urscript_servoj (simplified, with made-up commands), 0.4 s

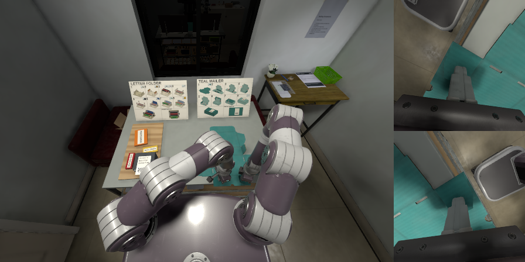R joints 23 48 33 112 -1 -14 -92, 292 -290 23, 1 0 -100, -93 36 -1, 0. L joints -55 58 23 81 1 17 -16, 295 -155 22, 0 -1 -100, 94 33 0, 0. Torso joints 848. Base. Camera 15 -6 866, 61 -2 -80, -4 -100 0
right: servoj([0.4073, 0.8327, 0.5845, 1.9625, -0.0092, -0.2481, -1.6008])
right: rq_move(255)
left: servoj([-0.9673, 1.0180, 0.4037, 1.4144, 0.0167, 0.2922, -0.2796])
left: rq_move(255)
set_torso([0.848])
set_base([0.000, 0.000, 0.0000])

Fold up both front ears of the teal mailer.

right: servoj([0.3982, 0.8055, 0.5810, 1.9860, 0.0025, -0.2304, -1.6209])
left: servoj([-0.9748, 0.9894, 0.4140, 1.4410, -0.0241, 0.2721, -0.2595])
set_base([0.000, 0.000, -0.0001])
